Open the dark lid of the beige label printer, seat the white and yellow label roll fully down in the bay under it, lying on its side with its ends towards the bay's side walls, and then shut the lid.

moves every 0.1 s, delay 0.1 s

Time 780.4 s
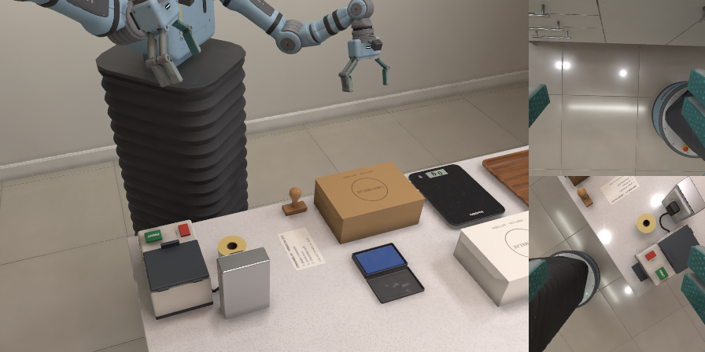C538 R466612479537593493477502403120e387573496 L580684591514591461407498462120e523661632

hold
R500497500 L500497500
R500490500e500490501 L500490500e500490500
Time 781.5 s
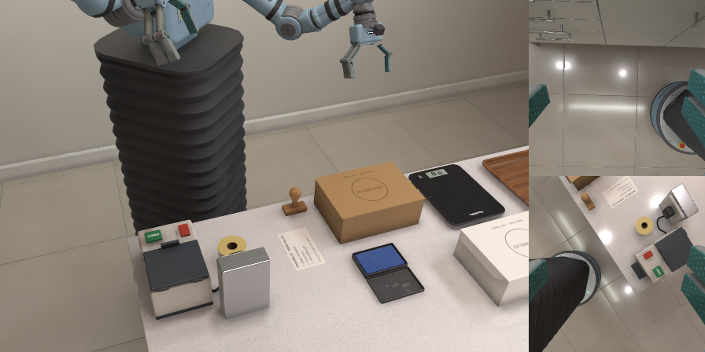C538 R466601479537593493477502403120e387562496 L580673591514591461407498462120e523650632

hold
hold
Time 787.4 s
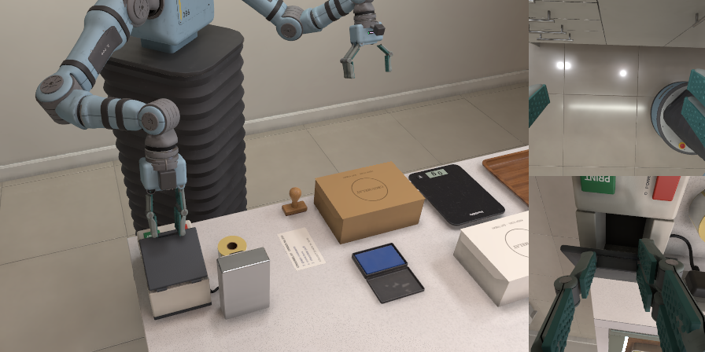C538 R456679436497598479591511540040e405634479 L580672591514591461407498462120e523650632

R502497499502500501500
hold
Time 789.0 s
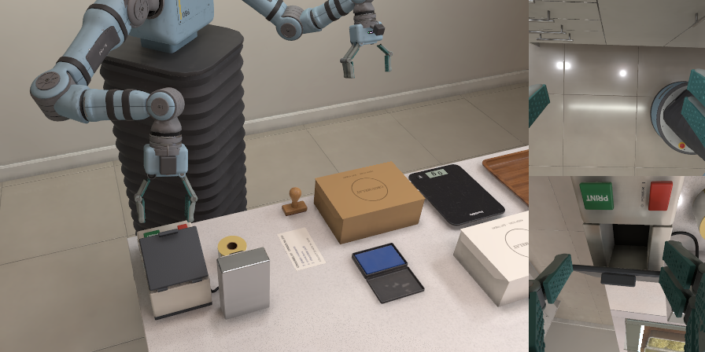C538 R453681446496589455596516523085e397630480 L580672591514591461407498462120e523650632

R500518503487504497500
R502518496488503497500
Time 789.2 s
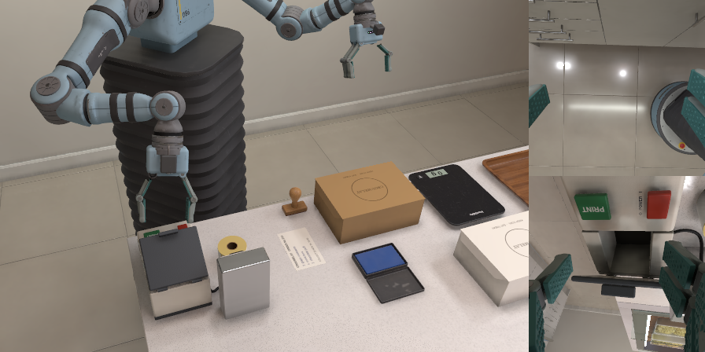C538 R453684447496586448597516519085e396636483 L580672591514591461407498462120e523650632

R503509491492501498500
R504498488495499499500
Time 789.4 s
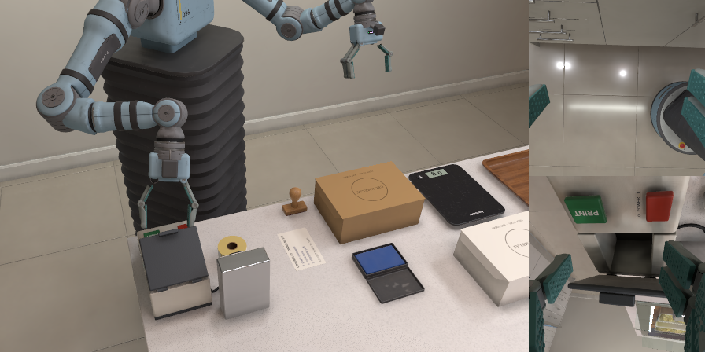C538 R454686444497582443597515517085e396641486 L580672591514591461407498462120e523650632

R506485483495497499500
R507477477494495499500
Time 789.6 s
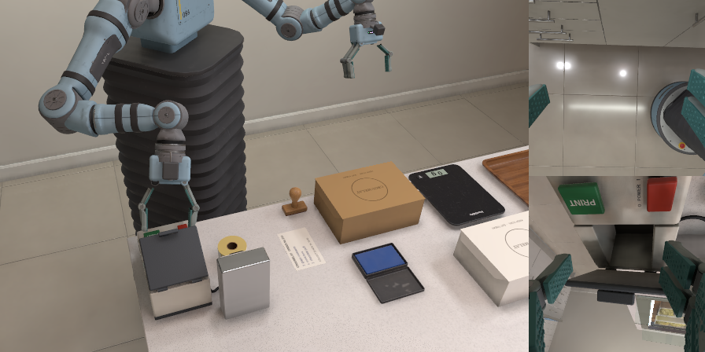C538 R456683440500580440597515519085e397640485 L580672591514591461407498462120e523650632

R508477472494495498500
R510480467493495498500
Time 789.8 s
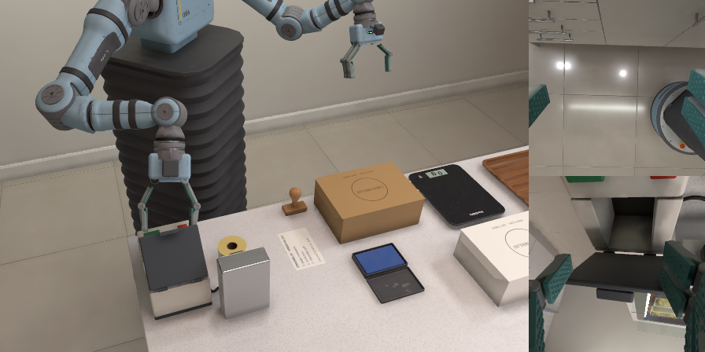C538 R458678434503577437596515522085e397635482 L580672591514591461407498462120e523650632

R510486466493495498500
R510491466493495498500
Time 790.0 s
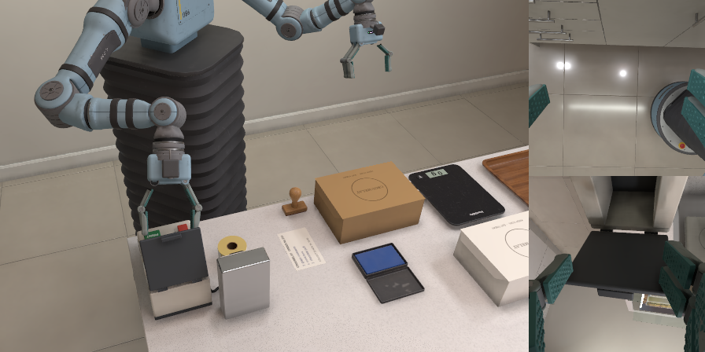C538 R460676427506574433596515525085e398635481 L580672591514591461407498462120e523650632

R509496471494495498500
R509498479495496497500
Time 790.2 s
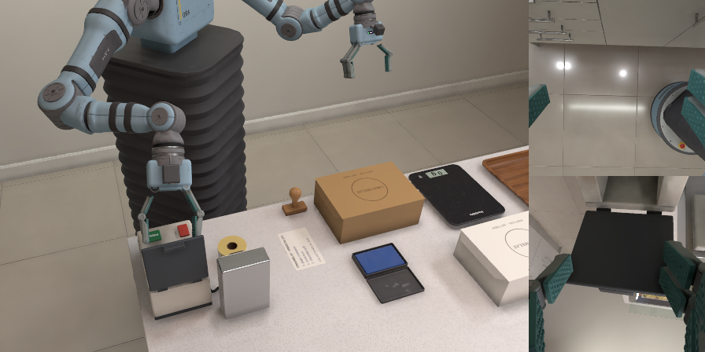C538 R462675421509572431595514528085e400636481 L580672591514591461407498462120e523650632

R511497499498497493500
R515495517501498488500
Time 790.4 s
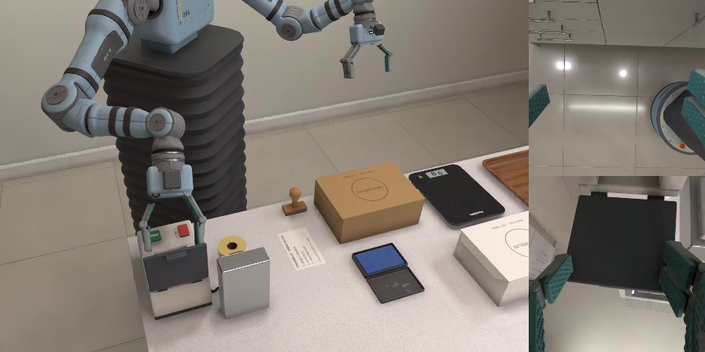C538 R464674420513571431595511529085e400636481 L580672591514591461407498462120e523650632

R521497524505497485500
R525501524508497483500
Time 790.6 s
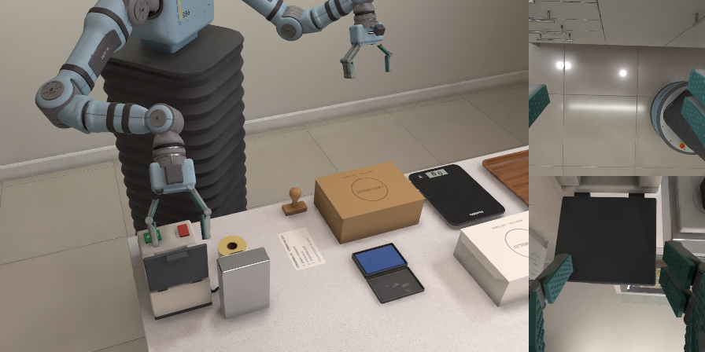C538 R468674426522571433595500531085e397633481 L580672591514591461407498462120e523650632

R525505522509498483500
R525507521510498483500
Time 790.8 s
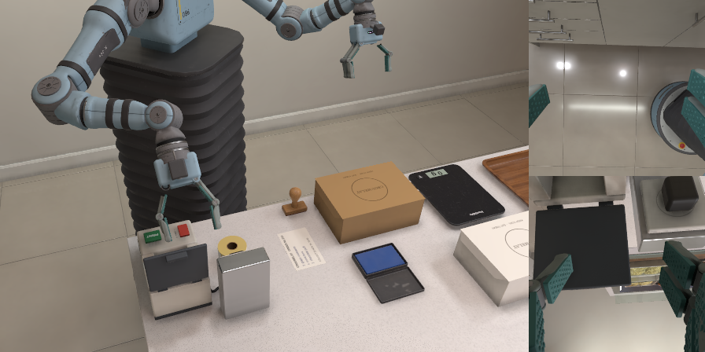C538 R474675431533572439593483532085e397632481 L580672591514591461407498462120e523650632

R525508519511498483500
R524508519511498483500
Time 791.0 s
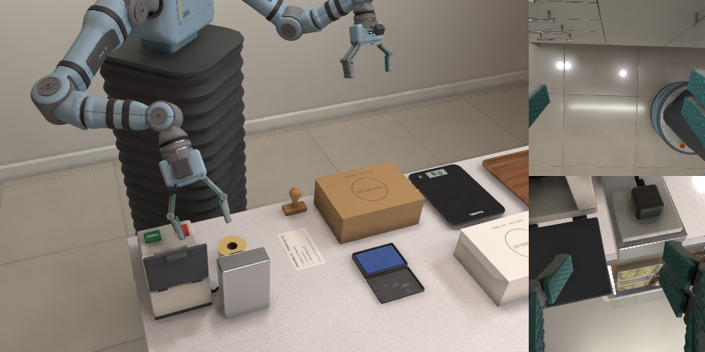C538 R478676434541572444591473531085e396633481 L580672591514591461407498462120e523650632

R522508519511498483500
R521508519511499483500
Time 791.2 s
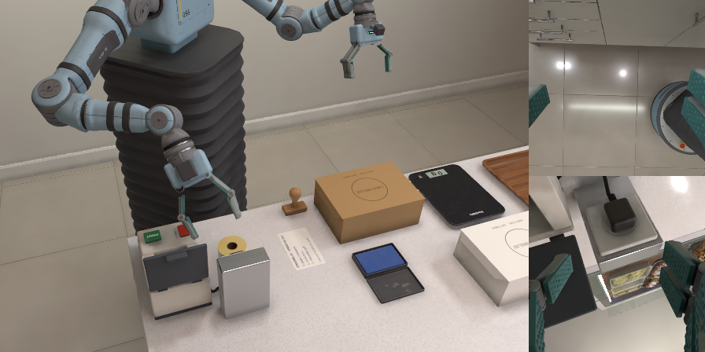C538 R483677438549571450587460529085e396634482 L580672591514591461407498462120e523650632

R520509519512499483500
R519509518512500483500
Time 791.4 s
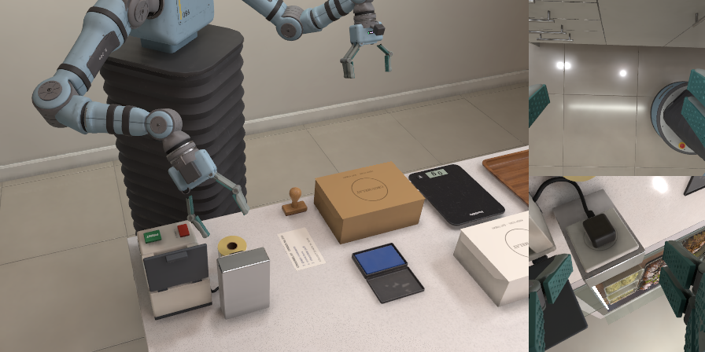C538 R487679442558569456581448526085e396636483 L580672591514591461407498462120e523650632

R517508516512501483500
R516509515512501483500
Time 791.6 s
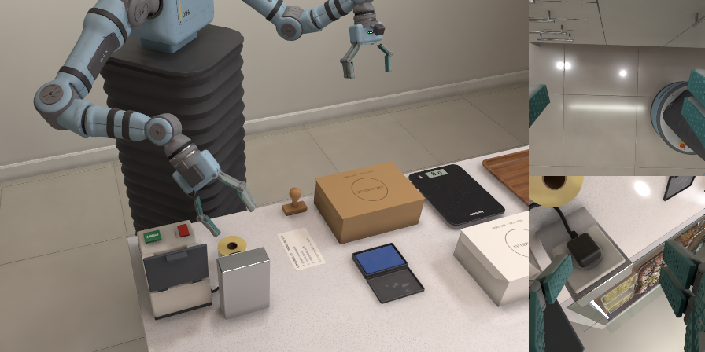C538 R491681446567564462573434518085e395639485 L580672591514591461407498462120e523650632

R515508514511501484500
R514507514511502484500
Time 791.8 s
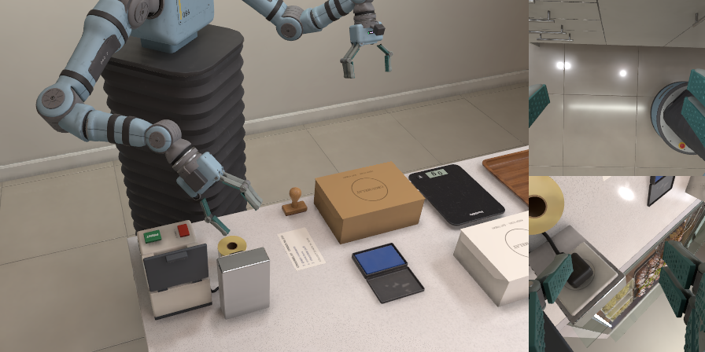C538 R494683448572560465567427514085e395642487 L580672591514591461407498462120e523650632

R513507513511503483500
R511507512510503483500
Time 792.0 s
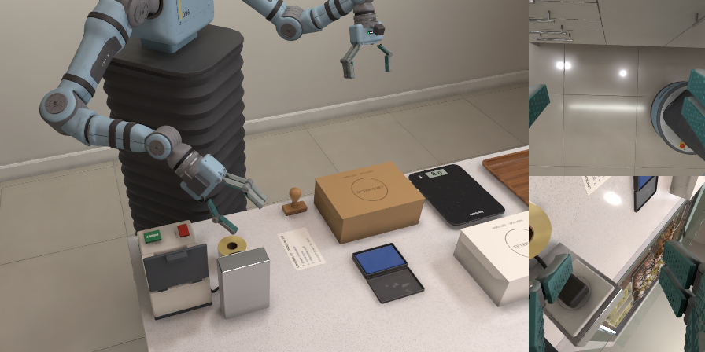C538 R497684451578553468558419506085e395646489 L580672591514591461407498462120e523650632

R510507511510503484500
R508507510510504484500
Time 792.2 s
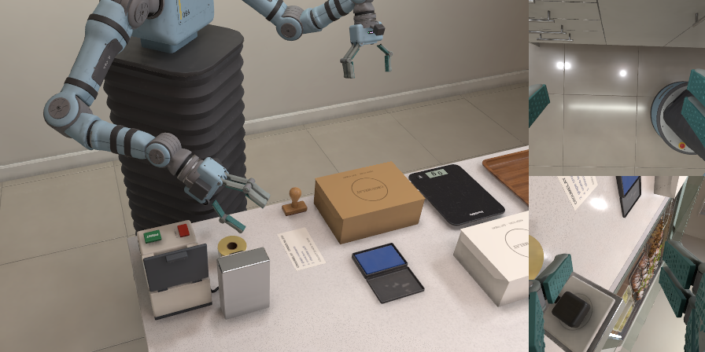C538 R499686454585544471545411496085e395650492 L580672591514591461407498462120e523650632

R507506510510506484500
R506506509509506484500
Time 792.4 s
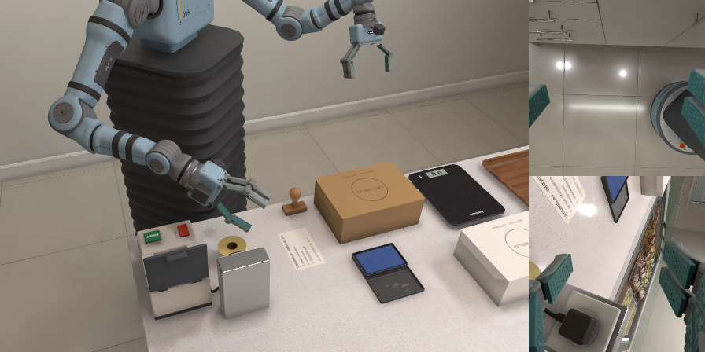C538 R501687456588536470534407487085e396654496 L580672591514591461407498462120e523650632

R505506508508506484500
R504505507508507485500
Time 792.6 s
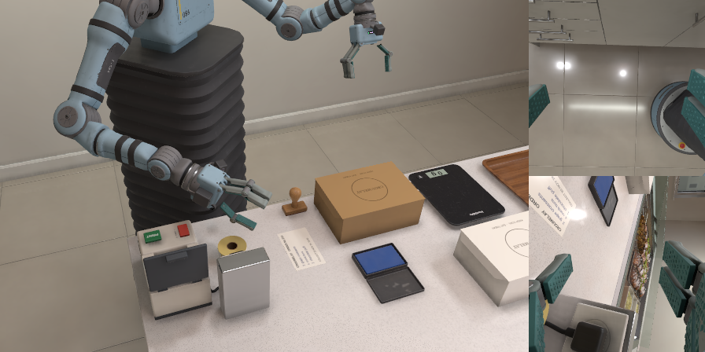C538 R502688457590530468525405482085e396659501 L580672591514591461407498462120e523650632

R503505507509508485500
R502505507508508485500
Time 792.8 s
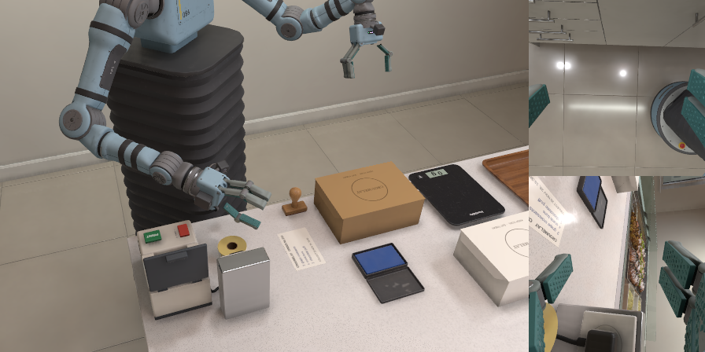C538 R502690459591520463510404472085e397662505 L580672591514591461407498462120e523650632

R501505505507508487500
R500505504506507488500
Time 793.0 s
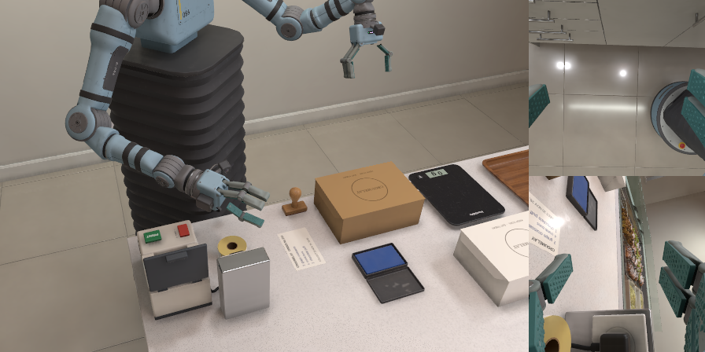C538 R502690460590515460502405468085e399666509 L580672591514591461407498462120e523650632

R499504504506507489500
R499504504507509488500
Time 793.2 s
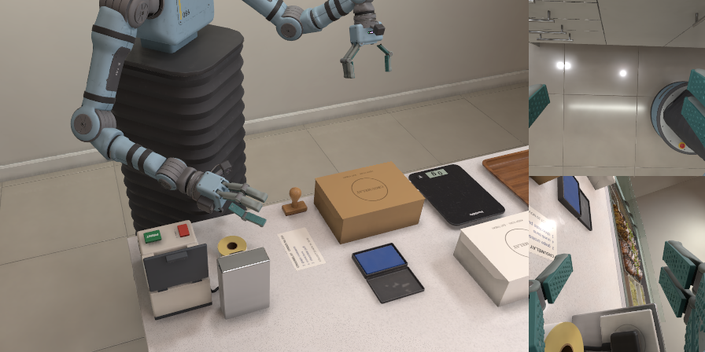C538 R502692461589508455490408463085e400668513 L580672591514591461407498462120e523650632

R498504504507510487500
R497505505507511486500
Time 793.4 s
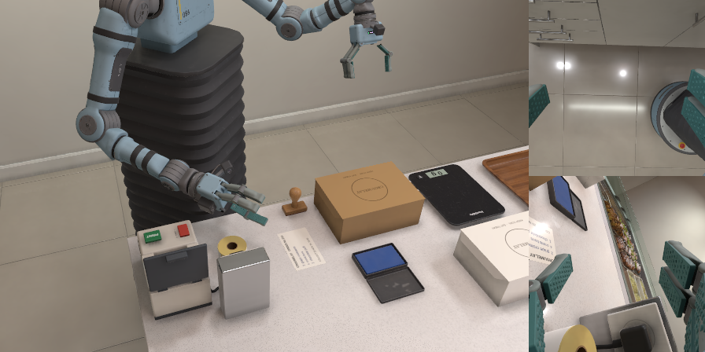C538 R502692462585502448477412459085e402671518 L580672591514591461407498462120e523650632

R496504505507511486500
R496504504508512487500
